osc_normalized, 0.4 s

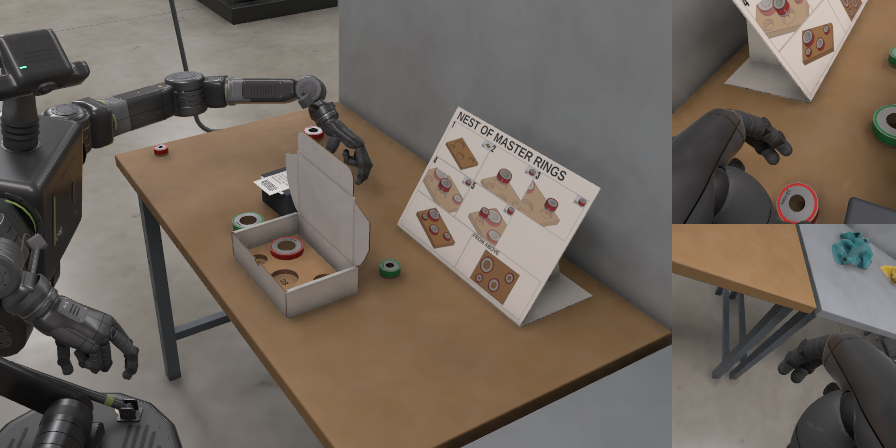R 281 -421 157, 0 0 -100, 100 0 0, 76, tips 15 1 124, 24 92 126, 6 92 126, -10 40 66, -22 40 59. L 657 334 67, -10 -41 -91, -97 25 -1, 61, tips 15 -9 125, 24 -85 126, 6 -85 125, -10 -41 66, -21 -39 59. Base. Camera 644 -1315 981, 0 84 -54, 100 0 0

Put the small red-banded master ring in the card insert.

[0.000, 0.000, 0.000, 0.000, 0.000, 0.000, -0.58, 0.000, 0.000, 0.000, 0.000, 0.000, 0.000, 0.000, 0.000, 0.000, 0.000, 0.000, 0.000, 0.000, 0.000, 0.000, 0.002, 0.005, -0.232, 0.000, 0.000, 0.000, -0.27, 0.000, 0.000, 0.000, 0.000, 0.000, 0.000, 0.000, 0.000, 0.000, 0.000, 0.000, 0.000, 0.000, 0.000, 0.000, 0.000, 0.000, 0.000]
